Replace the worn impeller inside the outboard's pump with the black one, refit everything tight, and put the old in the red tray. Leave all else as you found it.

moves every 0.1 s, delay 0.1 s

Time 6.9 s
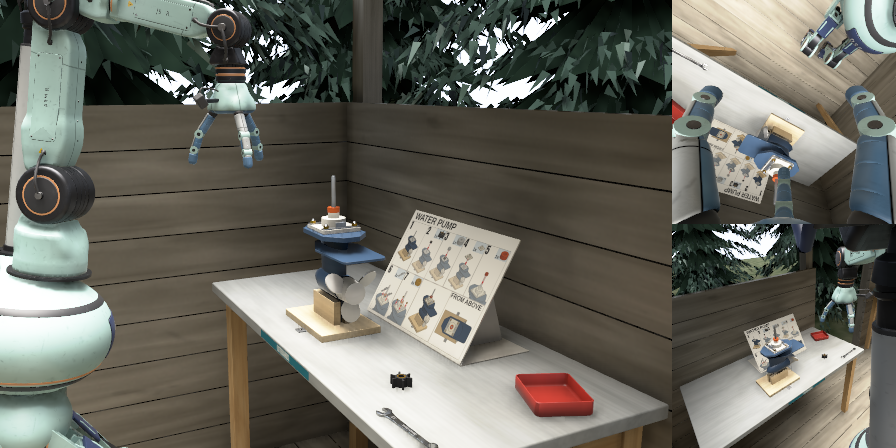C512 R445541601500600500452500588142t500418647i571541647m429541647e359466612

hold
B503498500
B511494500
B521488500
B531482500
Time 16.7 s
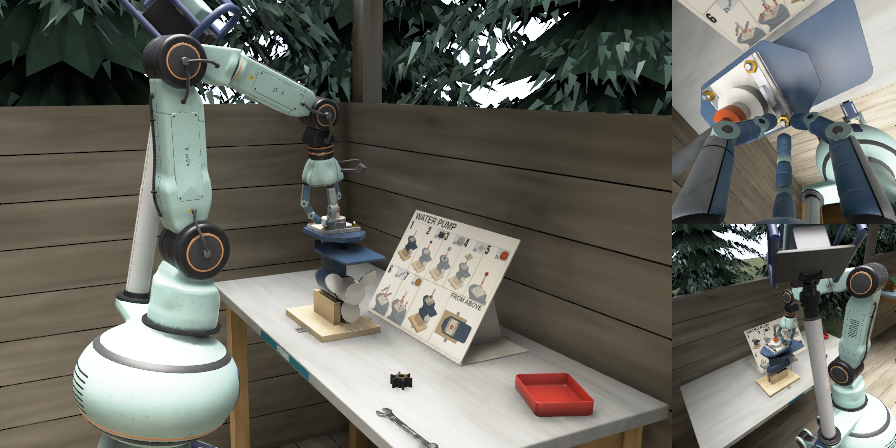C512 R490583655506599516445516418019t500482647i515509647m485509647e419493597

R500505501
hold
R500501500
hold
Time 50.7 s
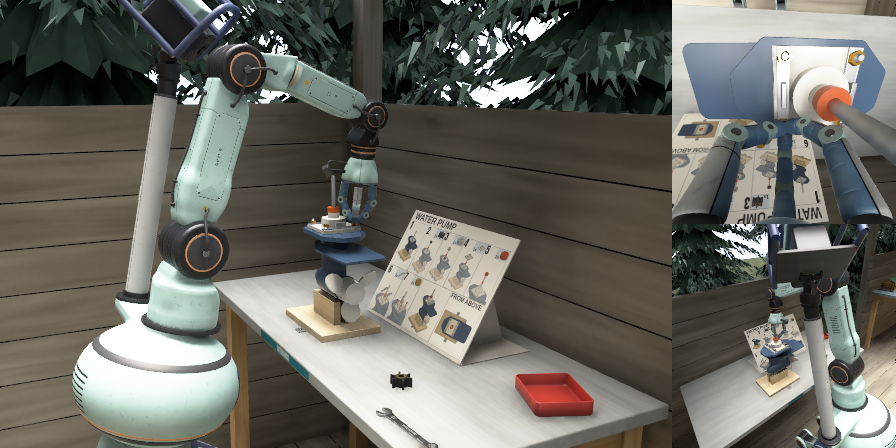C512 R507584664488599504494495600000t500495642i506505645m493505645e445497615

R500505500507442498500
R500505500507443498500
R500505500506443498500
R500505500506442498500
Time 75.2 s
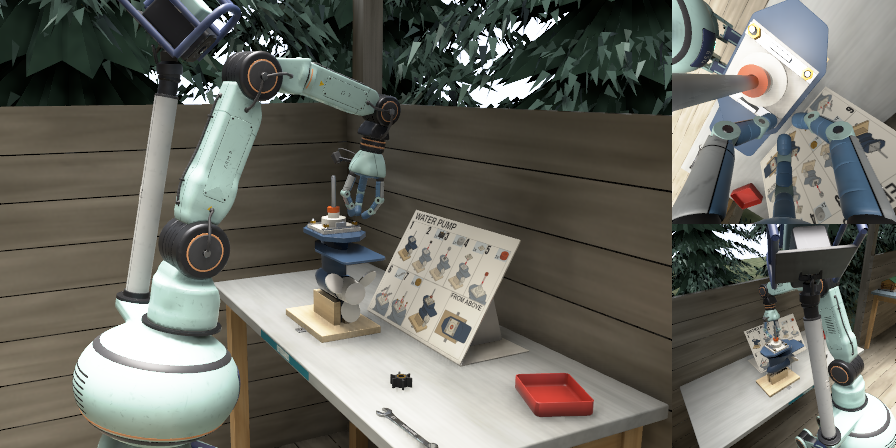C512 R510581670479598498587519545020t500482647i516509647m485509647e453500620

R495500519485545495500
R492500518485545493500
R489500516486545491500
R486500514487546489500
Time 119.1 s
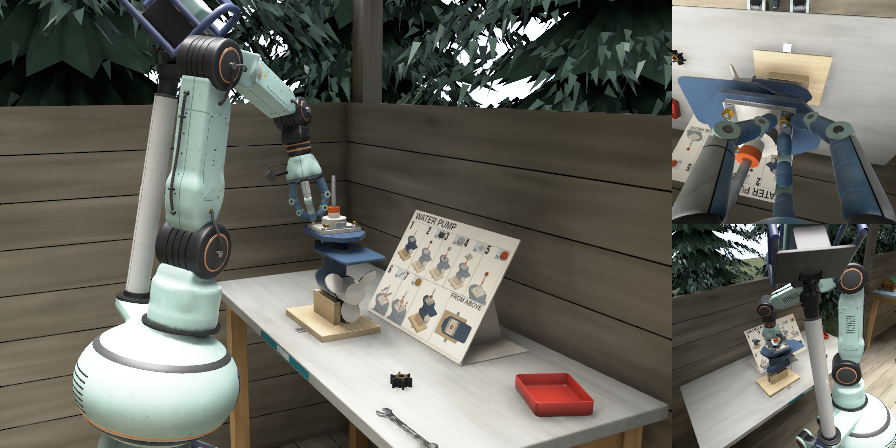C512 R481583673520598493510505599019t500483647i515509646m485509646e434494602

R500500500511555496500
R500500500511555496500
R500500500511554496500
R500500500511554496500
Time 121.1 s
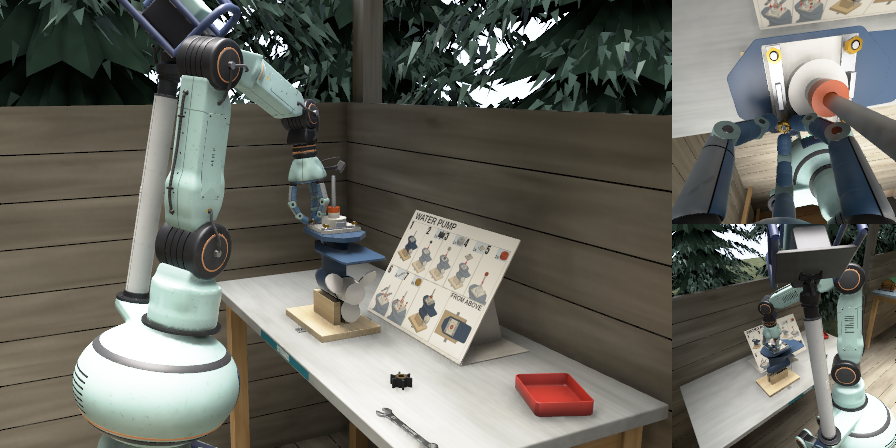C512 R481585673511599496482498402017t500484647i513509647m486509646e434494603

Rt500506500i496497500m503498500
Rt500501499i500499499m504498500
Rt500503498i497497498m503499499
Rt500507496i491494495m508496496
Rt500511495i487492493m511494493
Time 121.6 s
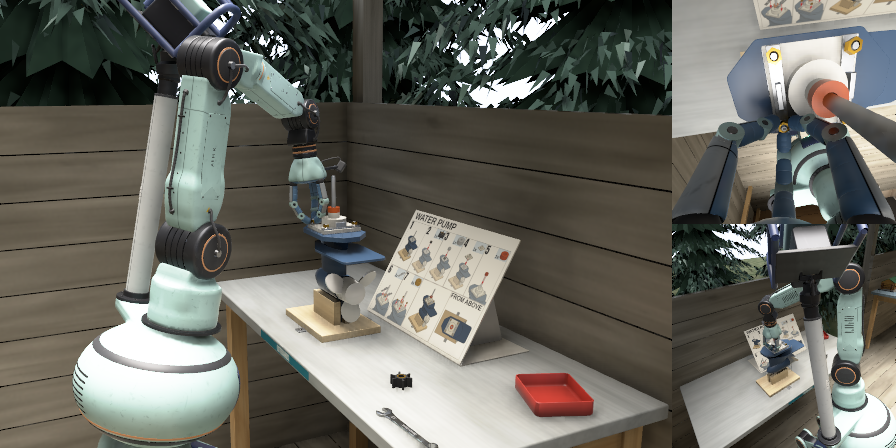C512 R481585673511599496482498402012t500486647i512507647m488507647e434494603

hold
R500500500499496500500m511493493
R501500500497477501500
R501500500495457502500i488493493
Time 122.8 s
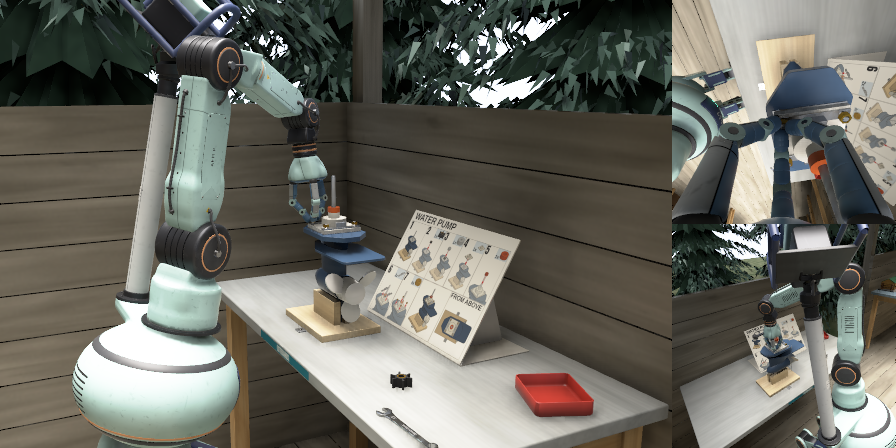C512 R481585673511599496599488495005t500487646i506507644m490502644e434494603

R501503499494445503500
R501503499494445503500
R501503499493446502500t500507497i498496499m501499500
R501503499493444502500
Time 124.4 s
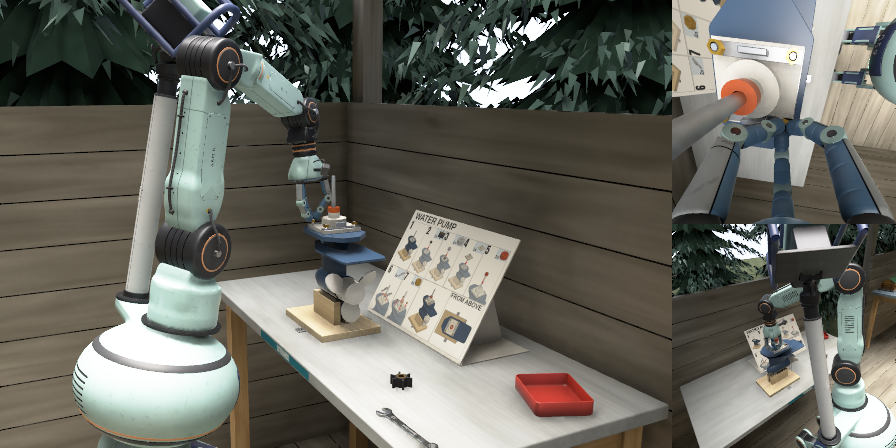C512 R481584673512599496402511484003t500492644i506508645m490503644e434494603

R501504500489446498500
R501504500490450501500
R501505499494469502500i497495498
R502505499i496495497m505500498
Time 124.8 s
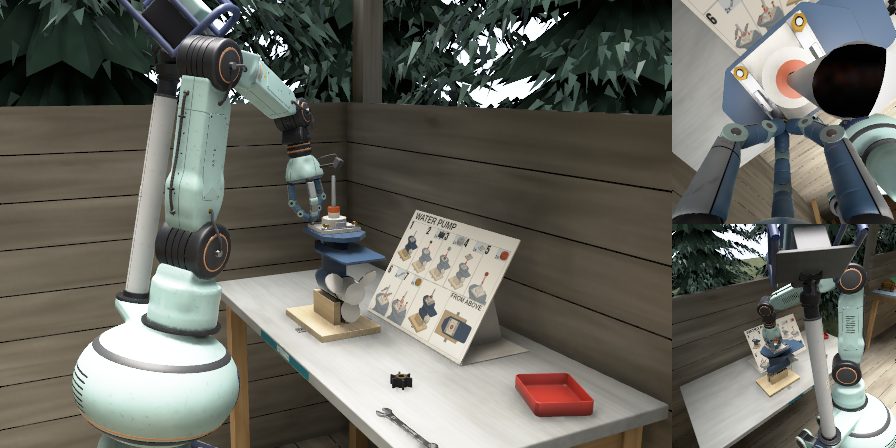C512 R481584673519598494439507421003t500493644i507507645m490503644e434494602

hold
hold
R502503500i497496498m504500499
R501502500500504500500t500495501i502498499m501503500
R501500500504522498500t500491502i507501501m497505501
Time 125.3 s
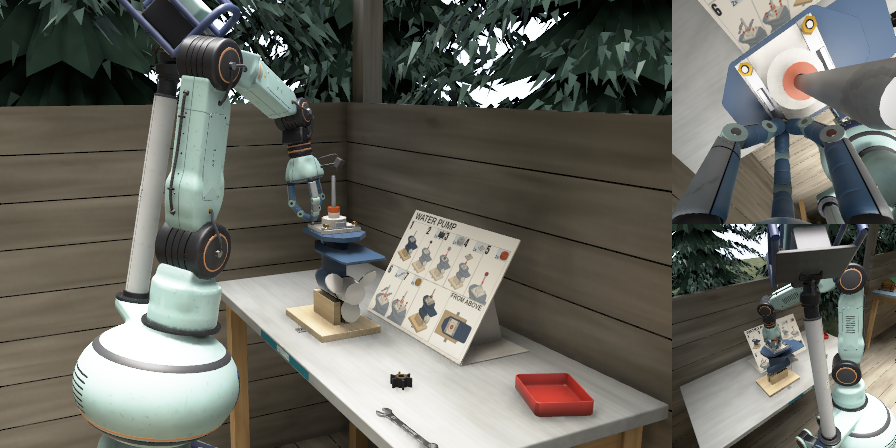C512 R481584673518598494442506419003t500493644i507507645m489503645e434494602

R500498500508543496500t500490503i508502502m495506502
R499498500510552495500t500493502
R500499500510553496500t500497501
R500500500511554496500
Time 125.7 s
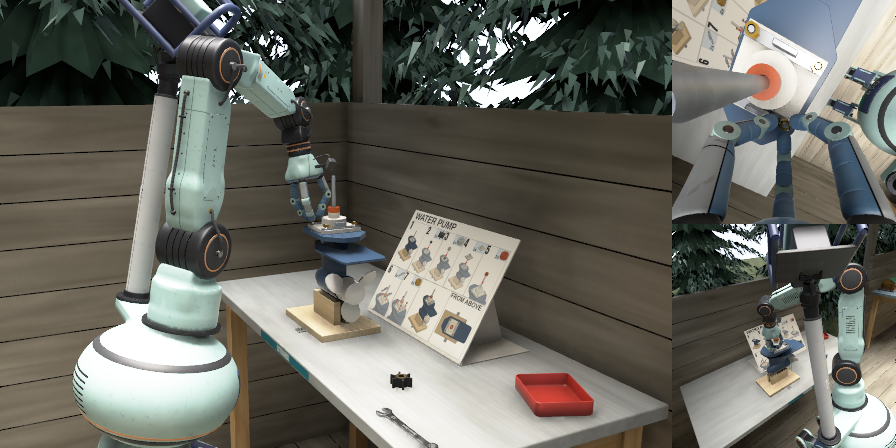C512 R481583673520598493406517470018t500483647i514508646m485509646e434494602

R500500500511554496500
R500500500511555496500
R500500500510554496500
R500500500511555496500
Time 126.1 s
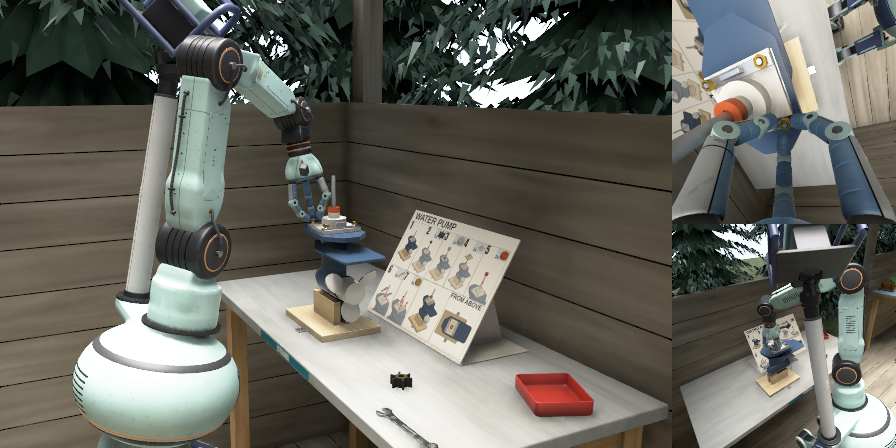C512 R481583673519598493416520551019t500482647i515508647m485509646e434494602

R500500500511554496500
R500500500511554496500
R500500500511554496500
R500500500511554496500
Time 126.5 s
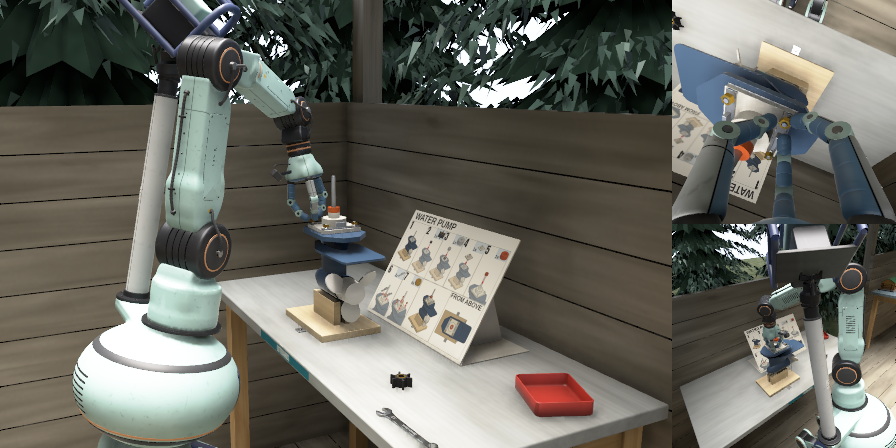C512 R481583673520598493482510598019t500482647i515508647m485509646e434494602

R500500500511555496500
R500500500511555496500
R500500500511553496500
R500500500511555496500
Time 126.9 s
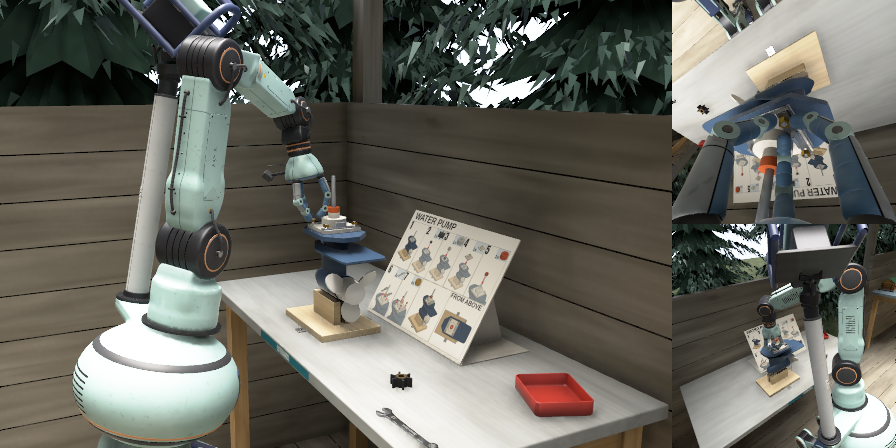C512 R481583673520598493559494580019t500482647i515508647m485509646e434494602

R500500500511555496500
R500500500511554496500
R500500500511553496500
R500500500511554496500
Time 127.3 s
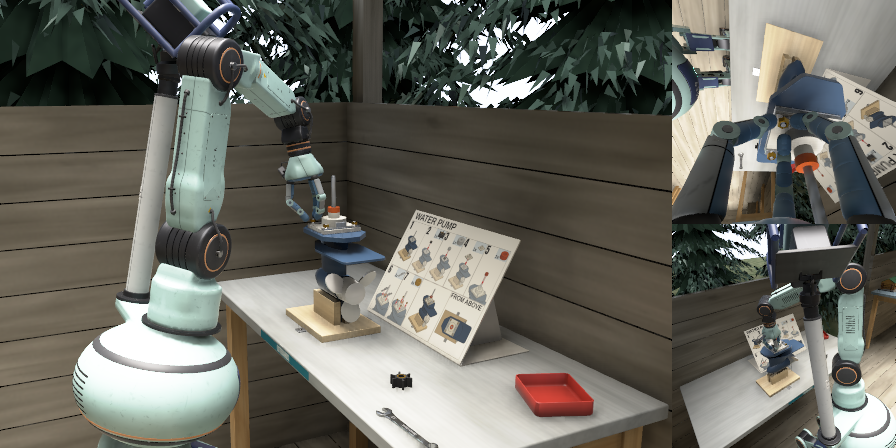C512 R481583673519598493598481509019t500482647i515508647m485509646e434494602

R500500500511555496500
R500500500511555496500
R500500500511554495500
R500500500511555495500
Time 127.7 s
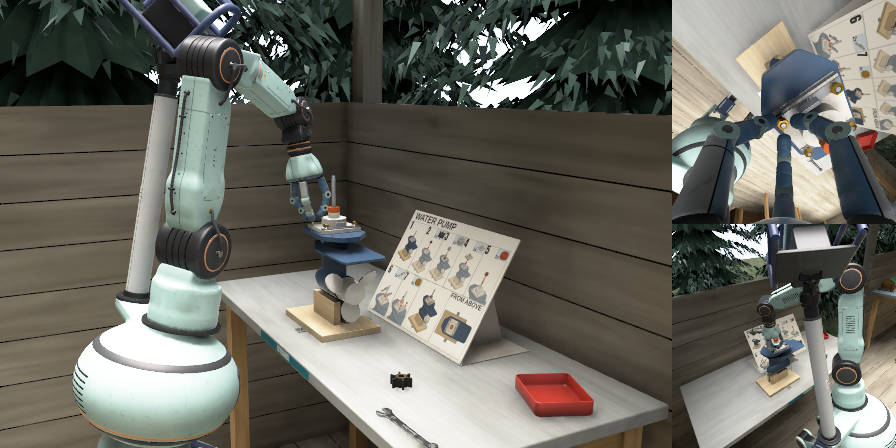C512 R481583673519598493564482425019t500482647i515508647m485509646e434494602

R500501500511555497500
R501504499511554501500
R502506499510548505500
R502505499507530504500
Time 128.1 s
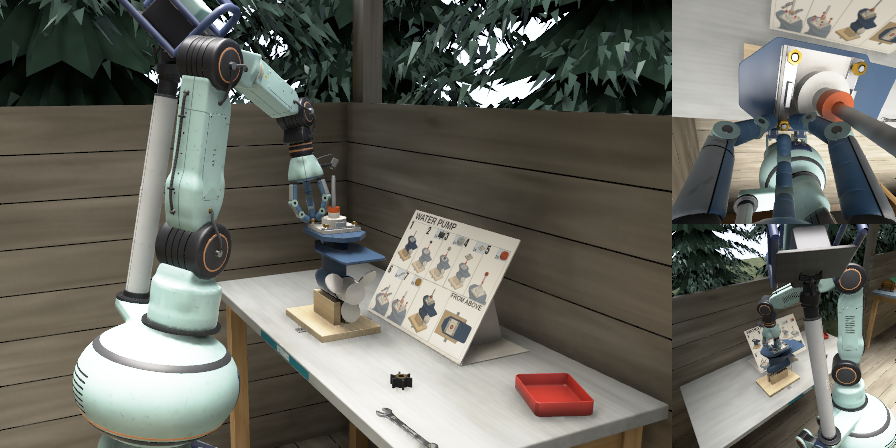C512 R481584673515599494498495400018t500482647i514508646m485509646e434494602

R501502500i502502501
R500501500500501500500i504502501
hold
Ri504502501
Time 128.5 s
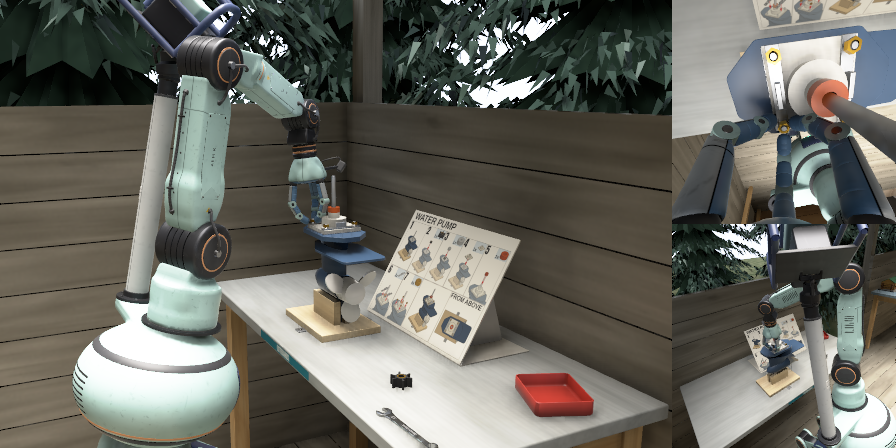C512 R481585673511599496481498402018t500482647i513508646m485509646e434494603

Ri505501502
Rt500505500i500498502m504498501
Ri498498501m504498500
Rt500505500i497497501m504497500
Rt500506500i496496500m505497500
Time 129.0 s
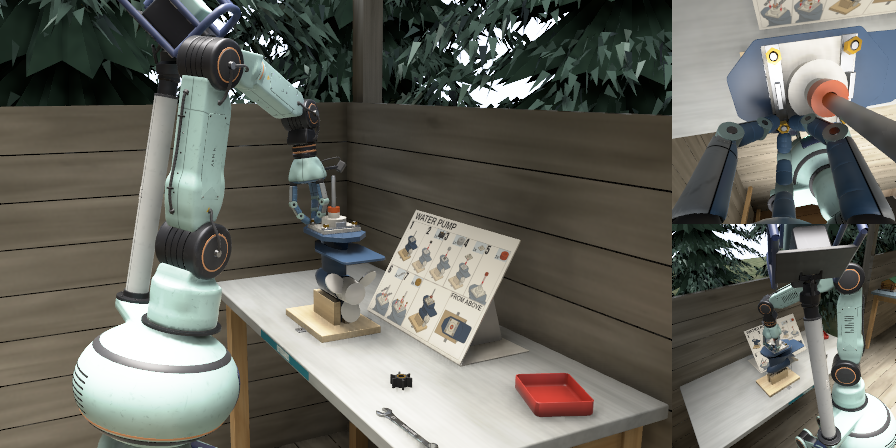C512 R481585673512599496481498402013t500486647i512508647m488508647e434494603

Rt500501499i499498499m501499499
Rt500505497i494496496m506496496
Rt500509495i488494493m511493493
Rt500508496i490494494m510494495
R500500500500497500500
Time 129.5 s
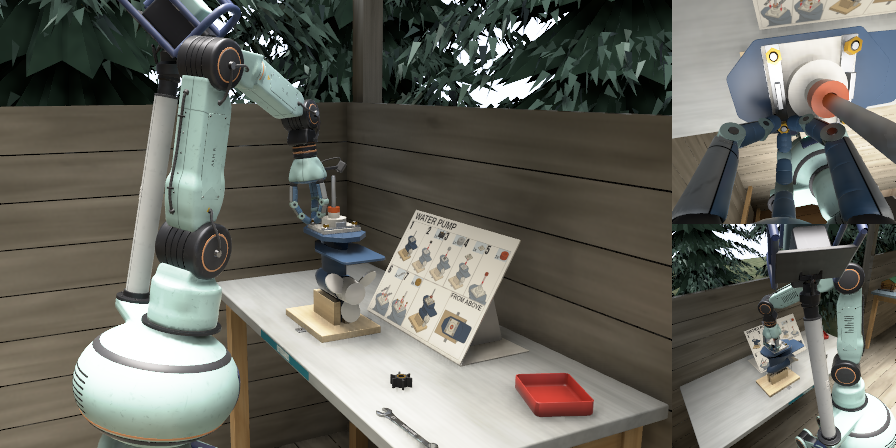C512 R481585673511599496481498402010t500487647i511507647m489507646e434494603

R501500500498479501500t500508496i490494494m510494494
R501500500495461502500i490495494
R500500500494453502500i493493495
R501500500495450502500t500509495i494490495m513496493
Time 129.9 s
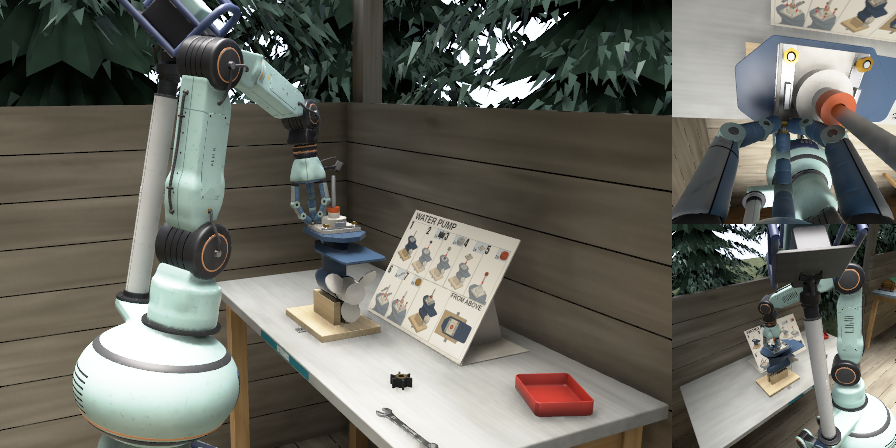C512 R481585673512599495521493402009t500488647i507510646m487504647e434494603

R501501500495450503500t500510495i495487495m516497492
R501502500494449503500t500511494m520500491
R501501500494449503500i494487495m521503491
R501501500494450502500i493486494m522506492
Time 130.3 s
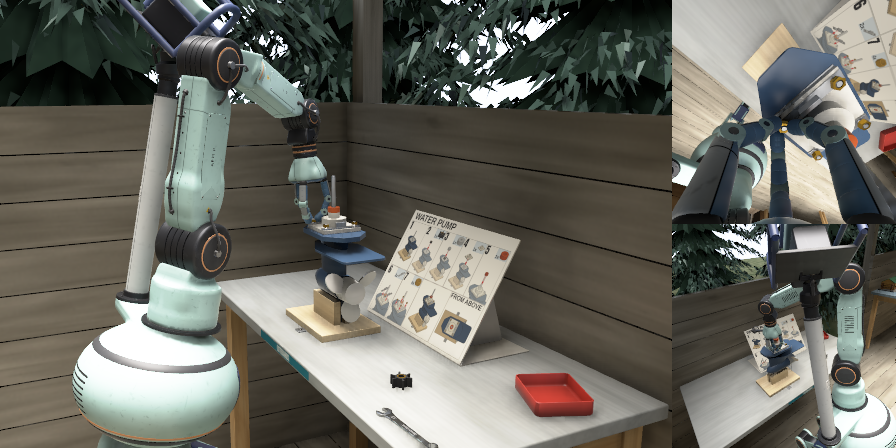C512 R481585673511599496576489436010t500488646i507509645m485498646e434494603

R502501500494451502500t499509496i491486493m521509492
R502501500494449502500
R503500500495451502500t499507497i489486492m519512494
R503500500495451502500t499508496i487490492m510501496
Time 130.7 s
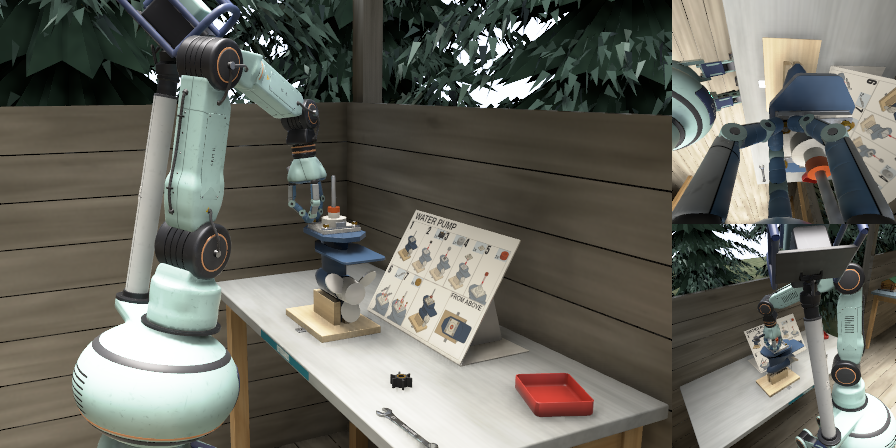C512 R481585673511599496599489507006t500491645i512505647m491497643e434494603

R502501501494450502500i484494492m510498496
R502501502494453502500i483498492m508496495
R502501502497472501500
R501501501499490501500
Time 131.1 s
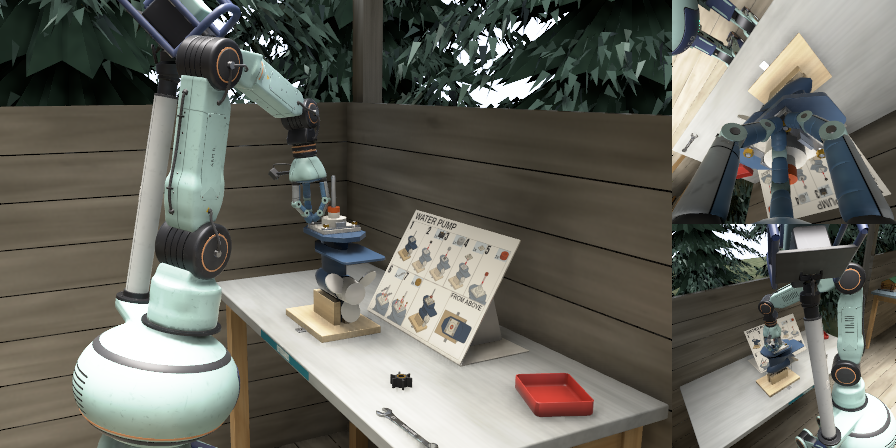C512 R481585672511599496565496575006t500489646i512503646m491497643e434494603

R501501501i484497492m509498496
hold
Rt500507497i488497495m507498497
Rt500502499i496498498m502500499
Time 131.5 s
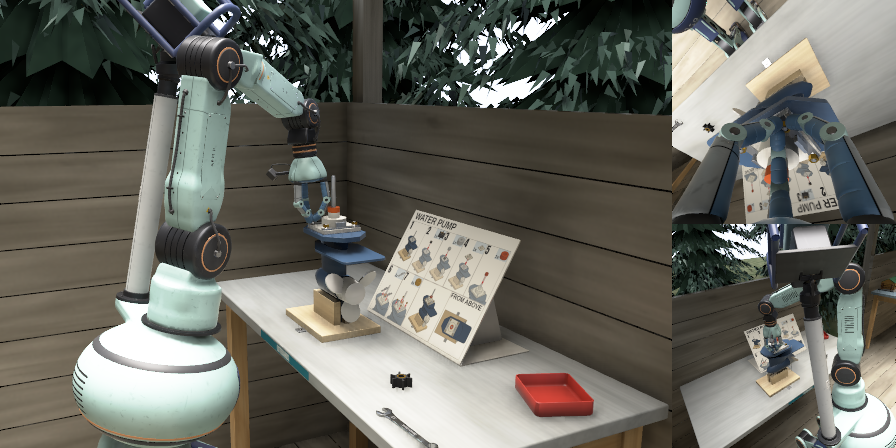C512 R481585672511599496562497578006t500489646i511504646m490497643e434494603

Rt500499500i501500500m499501500
Rt500497500i503501500m497504501
Rt500496500i504502500m496504501
hold
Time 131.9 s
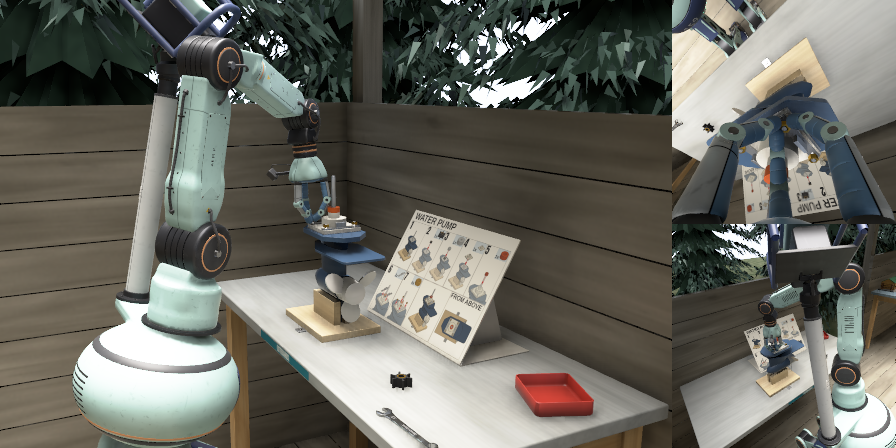C512 R481585673511599496562496578010t500487646i513505647m489496643e434494603

Rm496503501
Rm496504502
Rm496504502
R501498500500500499500m495505502
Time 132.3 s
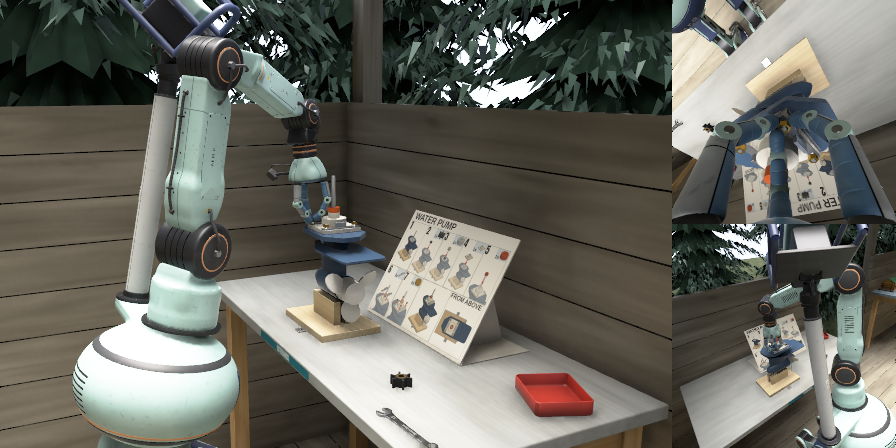C512 R481585673511599496562496578014t500484646i516506647m489497642e434494603

R501494500500500498500
R499489501499500496500m495504502
R498486501497498494500
R499489500497486498500m499501501
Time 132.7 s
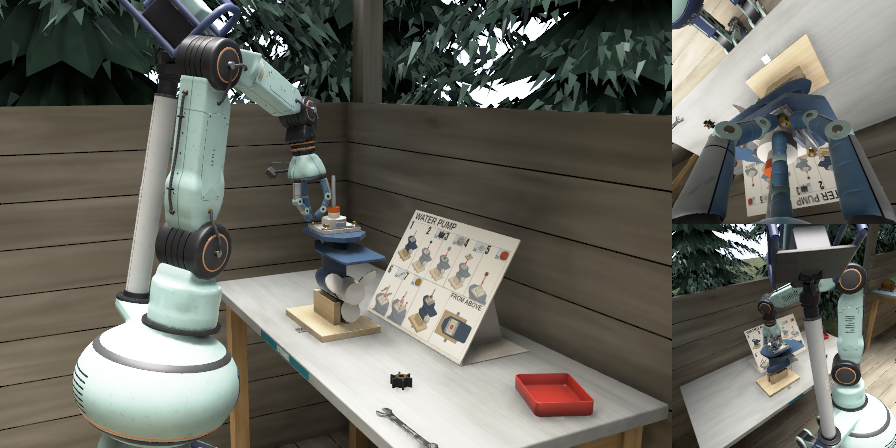C512 R481582673515599495562495578016t500484646i516507647m485501644e434494602

R500493499497473505500t500499500i499501500m501503501
R501495499497465509500i499502500m501504502
R501496500497461509500t500499500m501505502
R502496500498459509500t500499500
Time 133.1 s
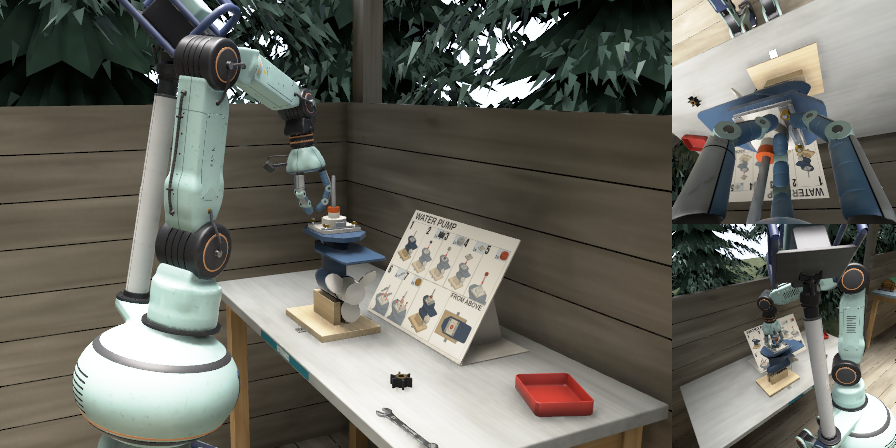C512 R481578673511599496524501597018t500483646i515508647m484506646e433494601

R502496500500461509500
R502496500501467507500m500501500
R501497499501476505500
R500498500500487502500
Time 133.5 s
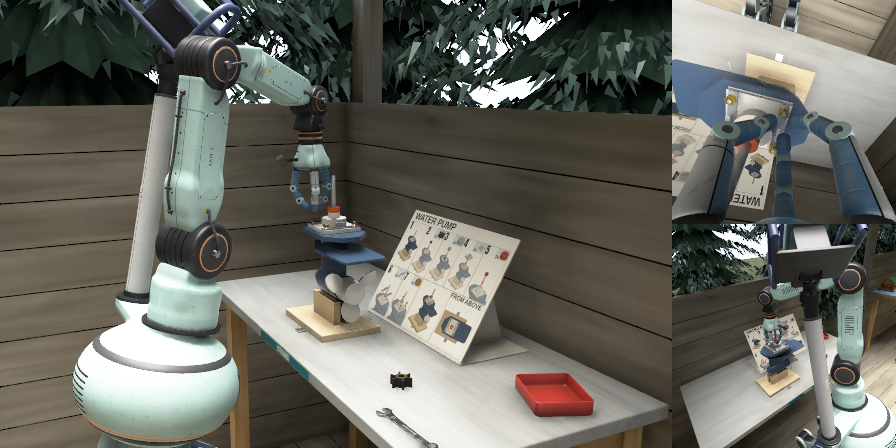C512 R481577673502600500475501597019t500483646i515508647m485508647e433494602

R501499500500495501500
R500500500
hold
hold
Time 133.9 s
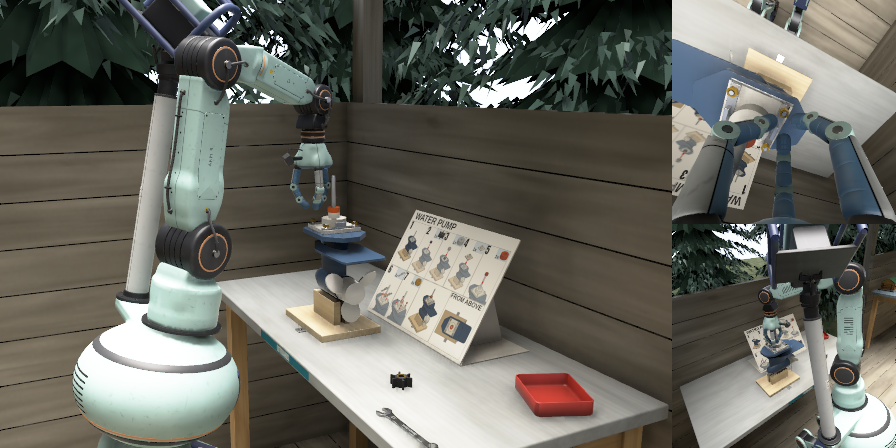C512 R481576673499600500464500593019t500483646i515508647m485508647e433494603

hold
Rt500497501i503502501m497502501
Rt500481505i516510505m484510505
Rt500463506i536521506m464521506
Rt500447501i547527500m455526501
Rt500455496i540523495m460523495
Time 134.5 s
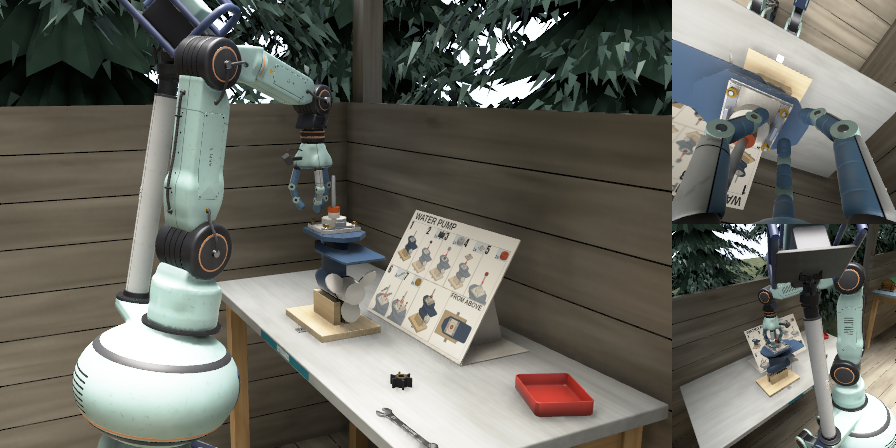C512 R481576673499600500464500593056t500464652i531518652m469518652e433494603

Rt500473494
Rt500488496
Rt500496498
Rm498501499
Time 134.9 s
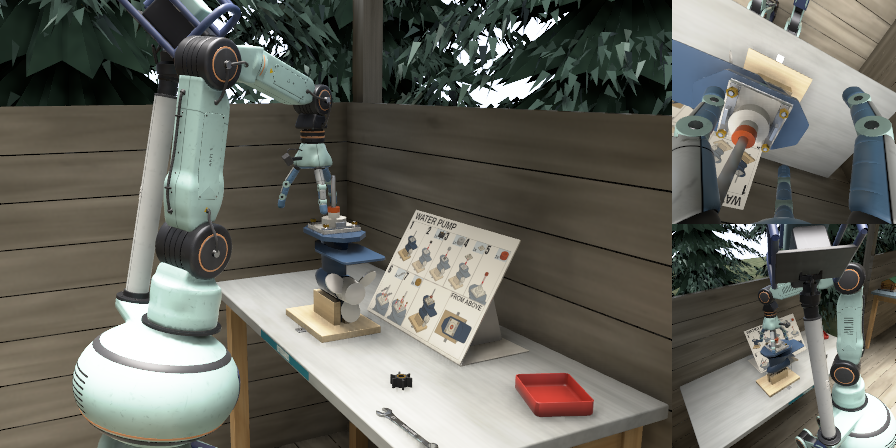C512 R481576673499600500464500593142t500419647i569540648m431540648e433494603

Ri500500499m500500499
Rt500513500i490495500m510494500
R500501500m510494500
Rt500511500i491495500m509495500
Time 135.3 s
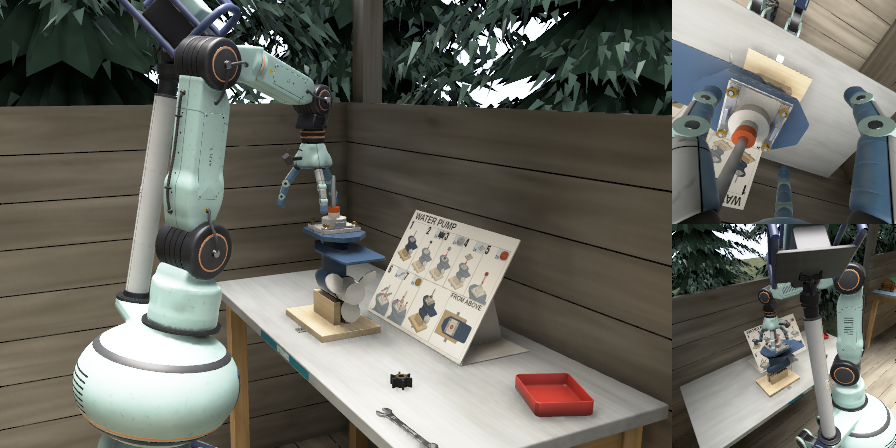C512 R481576673499600500464500593141t500421647i567539647m433539647e433494603

Rt500507499i492495499m509495499
Ri492495499m509495499
Rt500505500i491495500m509495500
Rt500506500i490494500m511494500
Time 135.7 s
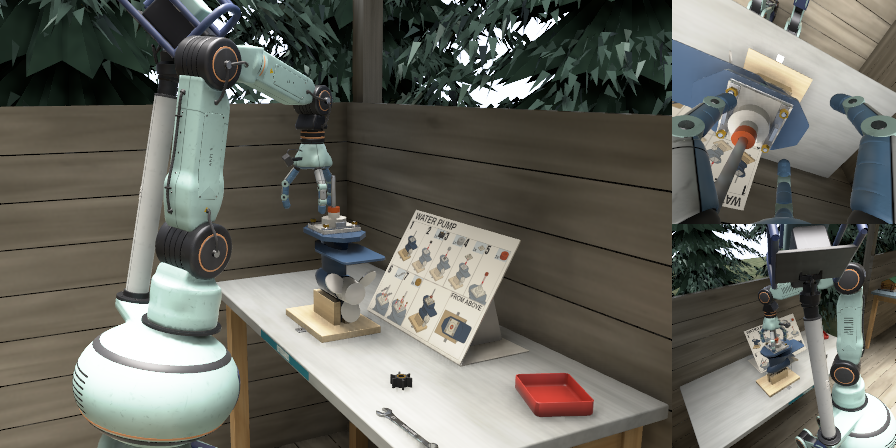C512 R481577673499600500464500593112t500435647i555532647m446531647e433494603

Rt500508500i490494500m511494500
Rt500508500i490494500m510494500
Rt500508500i490494497m510494495
Rt500508500i490494493m510494492
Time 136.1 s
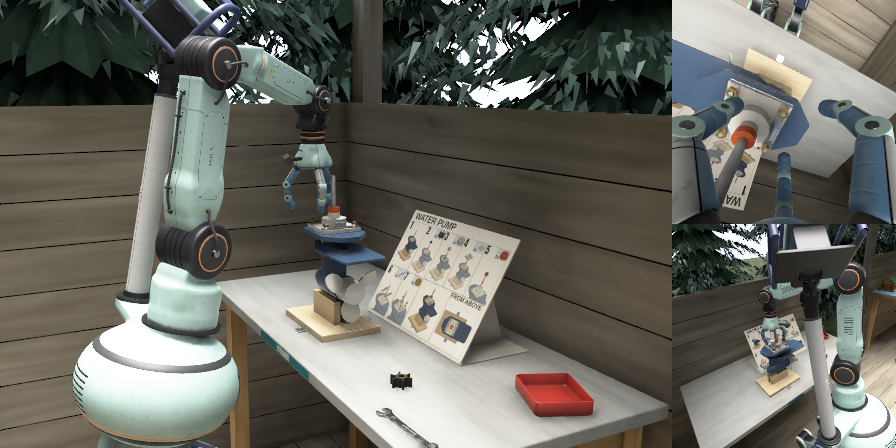C512 R481577673499600500464500593085t500444647i542524647m459524646e433494603

Rt500508500i490494489m512493487
Rt500510498i489494489m511494491
Rt500512493i490494493m510494495
Rt500512490i490494497m509495498
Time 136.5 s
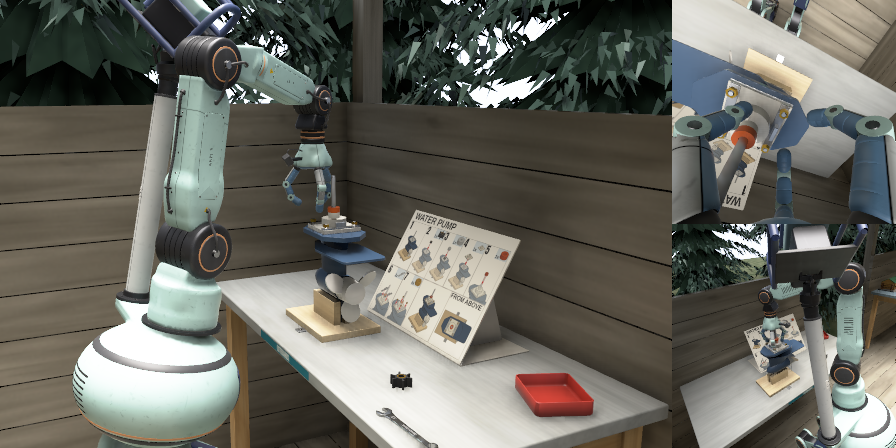C512 R481577673499600500464500593059t500454646i530517636m472516635e433494603

Rt500512489i492495499m506497499
Rt500510492m505497499
Rt500508496i495497499m504498500
Rt500506499m503498500
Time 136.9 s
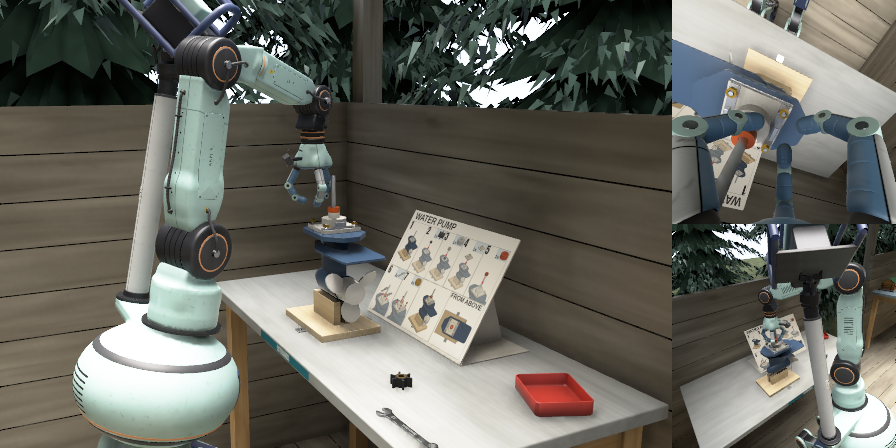C512 R481577673499600500464500593034t500470634i519511633m481511633e433494603

Rt500505500i498499500
Rt500505500
Rt500503499i499499499m501499499
Rt500504498i496498497m504497497
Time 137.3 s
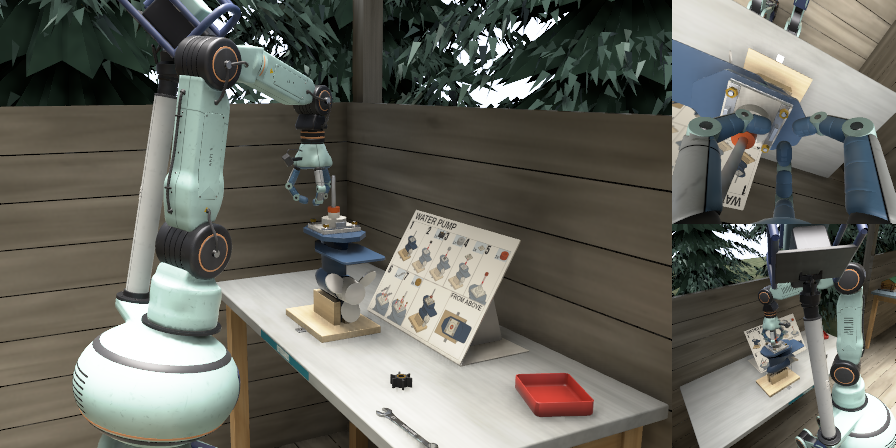C512 R481577673499600500464500593025t500477633i517510633m484510633e433494603

Rt500501499i498499499m501499499
Rt500503499i497498498m503498498
R500501500t500499501i502501501m498501501
Rt500501502i503502502m498502502
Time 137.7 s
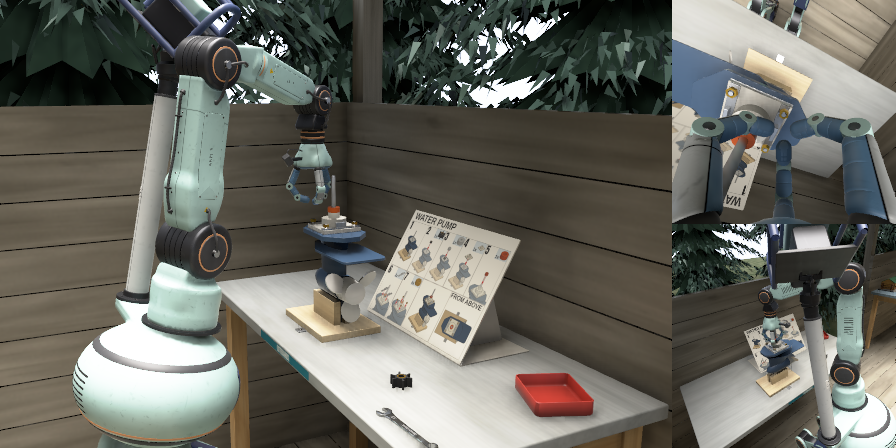C512 R481577673499600500464500593018t500480631i514508631m486508631e433494603

R501501500t500501501i503502502
R501501500
R500502500
hold
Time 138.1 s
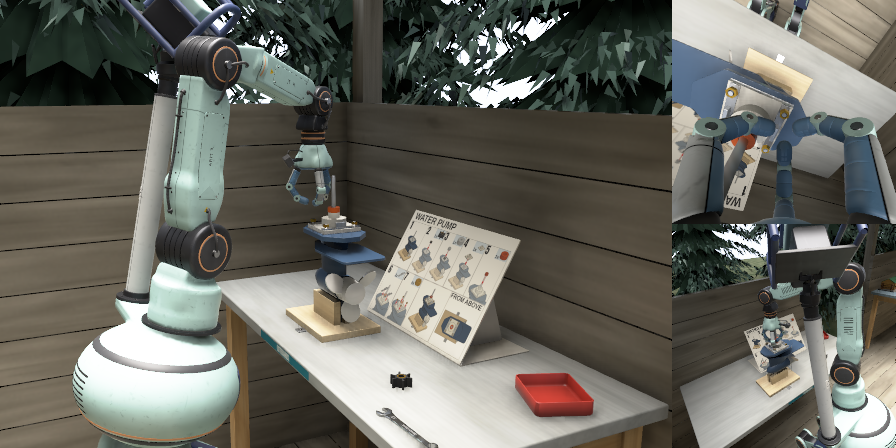C512 R482577673499600500464500593022t500481632i516510632m484510633e433494603

R500502500
R500502500
R500502500
R500502500
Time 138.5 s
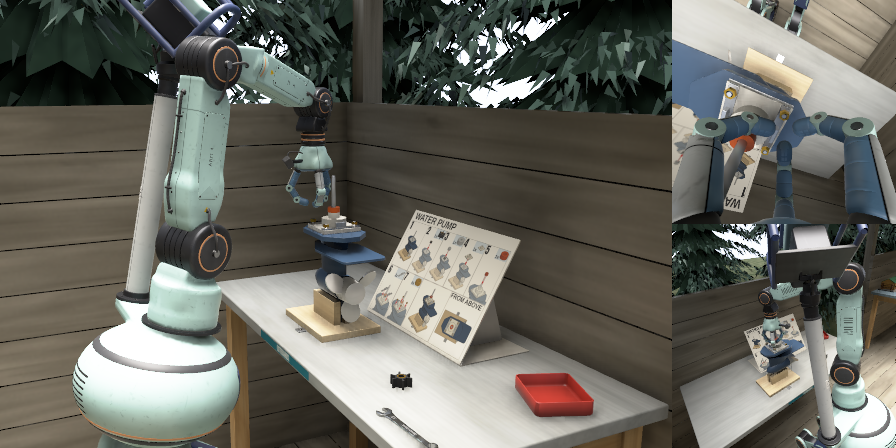C512 R481578673499600500464500593022t500481632i517510632m484510633e433494603

R500502500
R500502500
R500503500
R500503500
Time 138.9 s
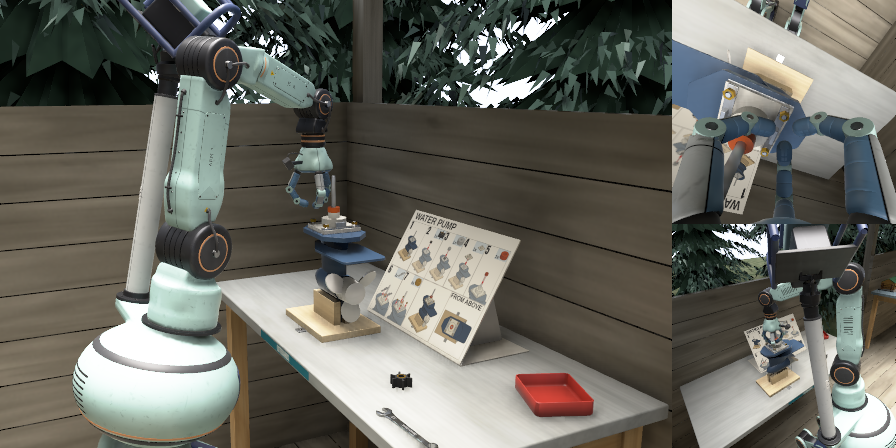C512 R481579673499600500464500593022t500481632i517510632m484510633e434494604

R500503500
R500502500
R500502500
R500503500
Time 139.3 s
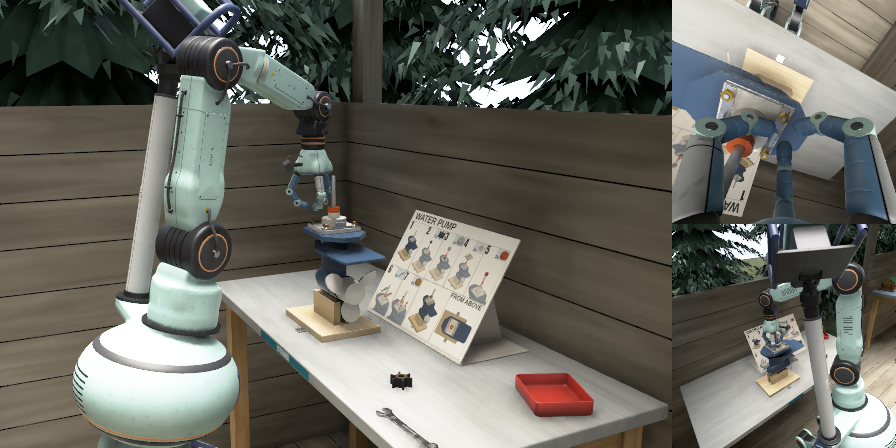C512 R481580673499600500464500593022t500481632i517510632m484510633e434494604

hold
R500502500
R500502500
R500502500
